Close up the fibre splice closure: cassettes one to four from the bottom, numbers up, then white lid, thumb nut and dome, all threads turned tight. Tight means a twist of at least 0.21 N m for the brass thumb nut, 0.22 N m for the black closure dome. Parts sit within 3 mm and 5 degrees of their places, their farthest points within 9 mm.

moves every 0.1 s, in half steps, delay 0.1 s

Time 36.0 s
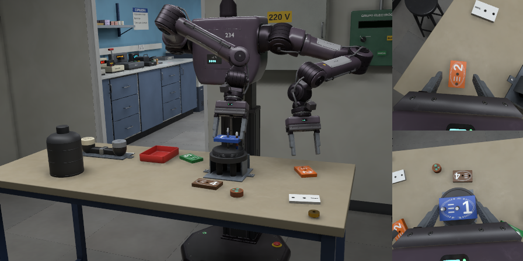C513 R525595610483589459407500538087e477493652 L592608607504593463400500491074e654533669

R498522502e495534493
R498516502e501518496
hold
R501500504
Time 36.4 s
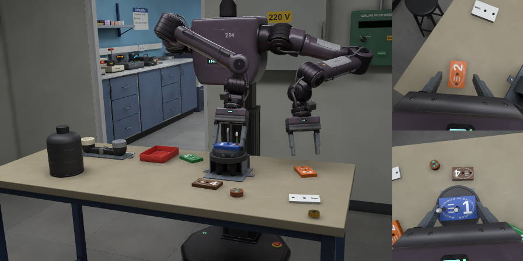C513 R525600610483589459407500538087e477498651 L592608607504593463400500491074e654533670

hold
hold
R498498502500500500516
hold
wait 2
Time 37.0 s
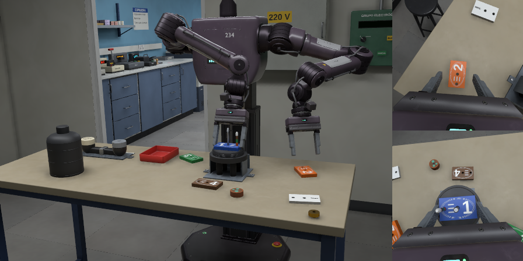C513 R525600610483589459407500538088e477498651 L592608607504593463400500491074e654533670

hold
hold
hold
hold
R500484502 L500512502
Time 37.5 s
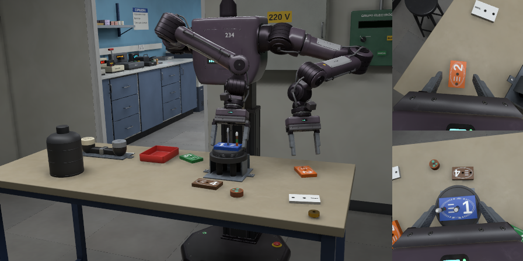C513 R525600610483589459407500538103e477498651 L592608607504593463400500491074e654533670

R500466502 L500526500
R498446502 L498538500
R494432503500498500463 L498546500500502500500
R487428504 L500542500
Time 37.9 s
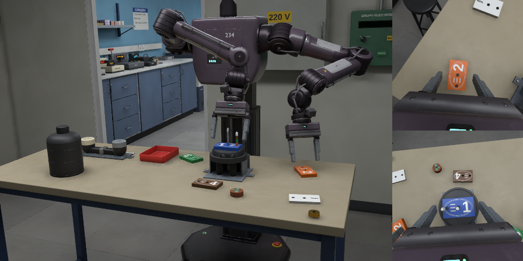C513 R525589610483589459407500537103e474492653 L592617606504593463400501491074e654534670

R473432507502494500500 L500534500
R443446508506486499500 L498524502
R415462511508480497500e395466539 L498516502
R395474513509476496500 L496506503
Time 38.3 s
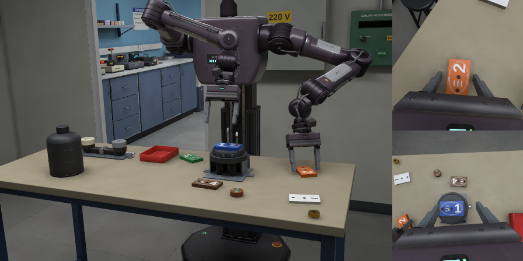C513 R514578611488591460404500528073e458483659 L593623606504593463400501492074e653536670

R385484516510472498500 L498500502500500500460
R383490517510472498500 L500498502500500500460
R383490517512472498500 L500498502500500500460
R381492517512472500500
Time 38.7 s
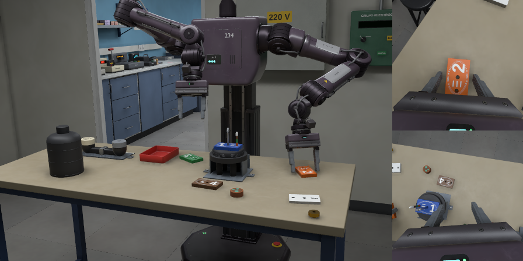C513 R488575614498594466400500507066e431482675 L592624606504593463400500492074e653536670

R379492517510472500500e427504582
R379492517510472500500e441504579
R381492517511472502500e454506571 L501498504498500500460
R381494517511470502500e466506561 L501500504500500500460
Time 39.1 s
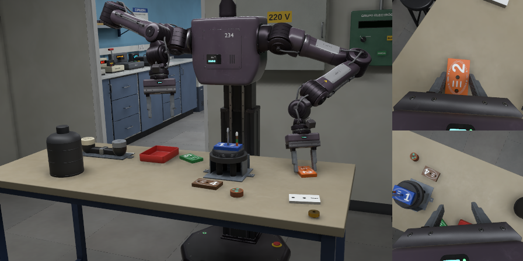C513 R462573618504597474401500486066e417484693 L592623606503593463400500492053e653536671

R379492515511470504500e476504549 L502500502500500500490
R379492515511472504500e482508536 L502500500500500500490
R379492517511472504500e484516525 L500500502500500500490
R379494517509472505500
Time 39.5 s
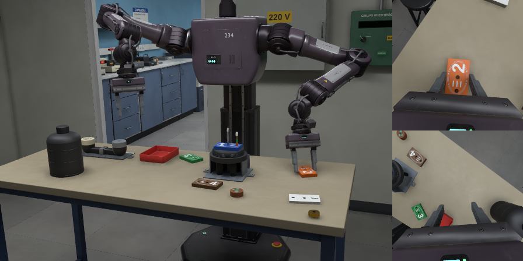C513 R435572621507598484407501464066e412486703 L592623606503593463400500492053e653536671

R379494517509472506500
R379492515509470506500
R381492515509470506500
R383492517509472506500
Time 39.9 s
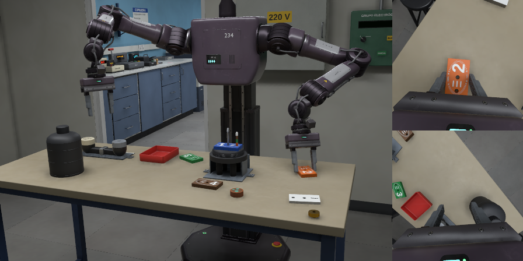C513 R408571624506599492417501445066e412486703 L592623606503593463400500492053e653536671

R387492516508474509500e520488462
R401494513505476507500
R419496510505480507500
R433506510505484507500
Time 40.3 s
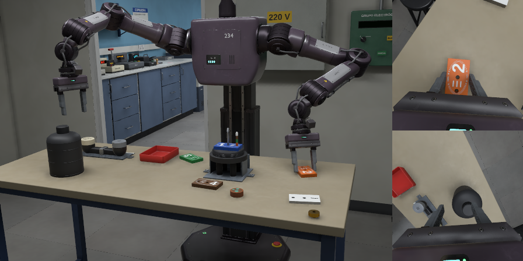C513 R384570627502600499429500430066e416484695 L592623606503593463400500492053e653536671

R445516508503486506500e506526464
R465524506502490502500
R483526505500496502500
R494514503
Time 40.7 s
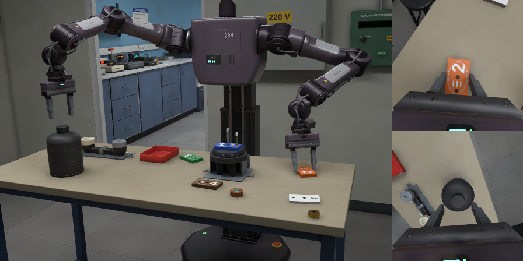C513 R377575628501600500433500426066e416489691 L592623606504593463400500492053e653536671

R500502502
R502498502500500500500
hold
hold
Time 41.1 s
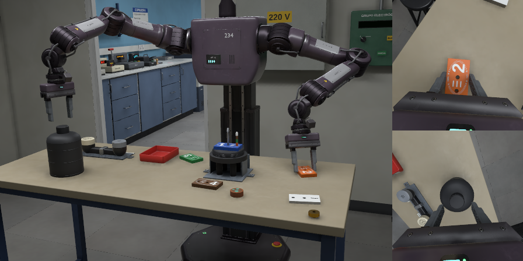C513 R376575628500600500433500426066e416489691 L592623606504593463400500492053e653536671

hold
hold
R503498504
R505498503
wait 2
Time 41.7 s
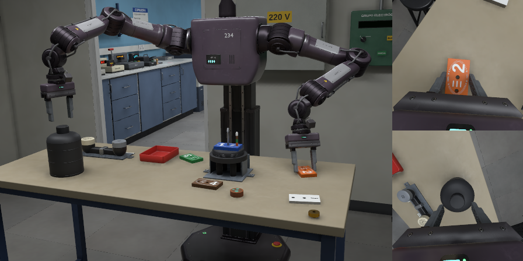C513 R377575628500600500433500426066e416489691 L592623606504593463400500492053e653536671

hold
L500484502500502500500
L494466503500508500500
L481454505500524500500
L469448508500538500500
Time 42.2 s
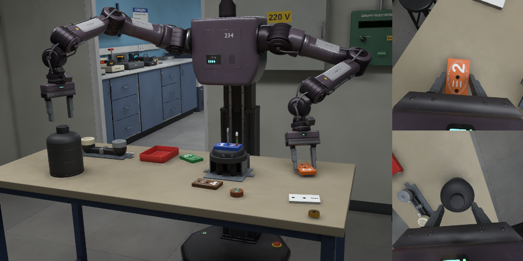C513 R377575628500600500433500426066e416489691 L591619606502593463400500497053e654533670

L457442508500550500500
L449440509500560500500
L445440510500564500500
L445440510500564500500
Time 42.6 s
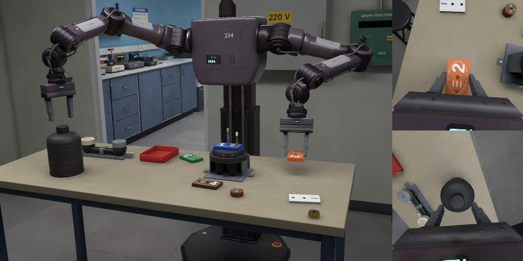C513 R377575628500600500433500426066e416489691 L580606608487593466407501537053e655530667

L445442510500564500500
L443444512500564500500
L442446514500564502500
L442448514500564502500
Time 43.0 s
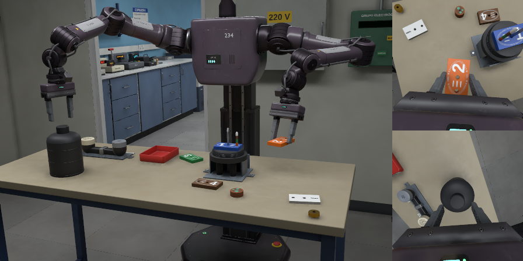C513 R377575628500600500433500426066e416489691 L568594610473593476436501577053e653521657

L440452515500564500500
L440454515500564500500
L437458513500562502500e450404438
L438460515500560502500e443418443
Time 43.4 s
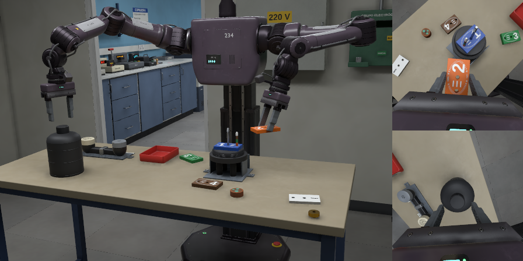C513 R377575628500600500433500426066e416489691 L554583612465593492480501598053e645499642

L446468516500554502500e443432451
L455476512500544502500e448448460
L467484508500530502500e458466471
L479490506500520500500
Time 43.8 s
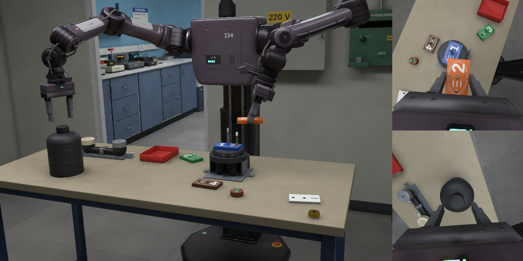C513 R377575628500600500433500426066e416489691 L542577615464593506518501598053e635487634

L491494504500510500500
hold
hold
hold
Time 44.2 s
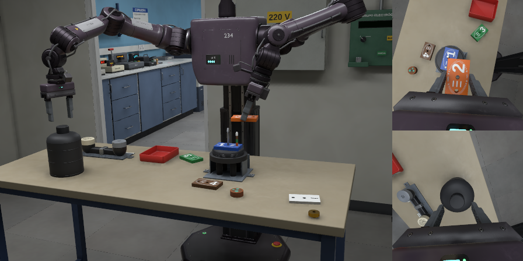C513 R377575628500600500433500426066e416489691 L540576616464593509524500597053e633486633

hold
hold
L504498501
hold
L502500502
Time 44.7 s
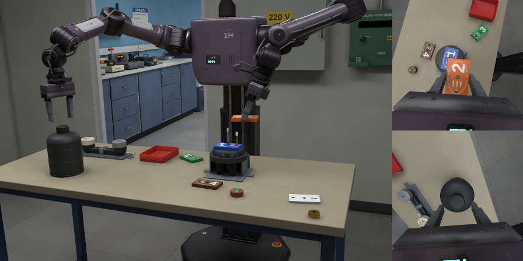C513 R377575628500600500433500426066e416489691 L541576615464593508524500597053e633486633

hold
hold
L489500498498504500500
L477500494498508500500
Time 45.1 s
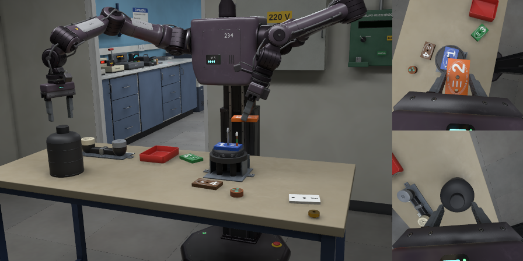C513 R377575628500600500433500426066e416489691 L540577615464593508525501597053e632485632

L462500491500510500500
R500500502 L451502488500512502500
L451506488500512502500
L459508489500512500500
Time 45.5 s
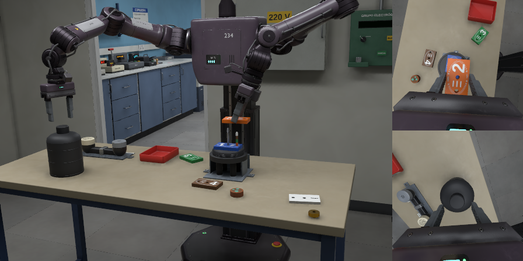C513 R377575628500600500433500426066e416489691 L529578612465593512534500594053e620481625

L473512495500508500500
L486514498498504502500
L496508499
L502502500
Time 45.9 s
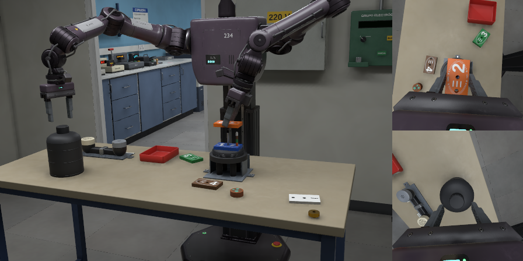C513 R377575628500600500433500426066e416489691 L525580611465593513537501593053e615481622

hold
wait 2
L502500502
L502502502
L502506502
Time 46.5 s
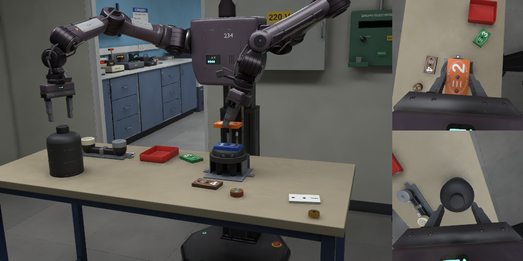C513 R377575628500600500433500426066e416489691 L525581611465593513537501593053e615481622

L502510502
L502510502
L502510502
L502510502500500500500
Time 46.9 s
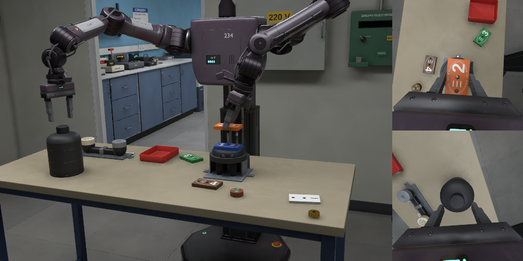C513 R377575628500600500433500426066e416489691 L525583611465593513537501593053e614482621

L500510502
L500510502e492510491
L502510502e497512492
L502510500500500500500
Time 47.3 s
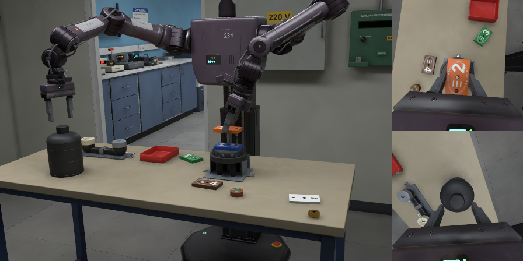C513 R377575628500600500433500426066e416489691 L525586611465593513537501593053e614483620

L502508502
hold
hold
hold
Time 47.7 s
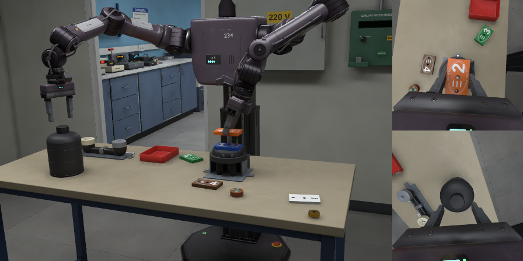C513 R377575628500600500433500426066e416489691 L525587611466593513537501593053e613484620

L502512502
L502526502
L502536502
L502538502
